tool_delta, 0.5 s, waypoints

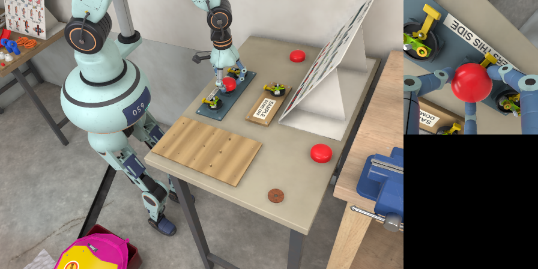R -21 702 897, -1 100 0, 43 0 91, 52, tips 0 -33 146, 31 16 146, -30 17 146. Base. Camera 744, -11 72 68, 99 16 0

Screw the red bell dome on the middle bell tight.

R499501500500500631485t500509497i484494495m513493496
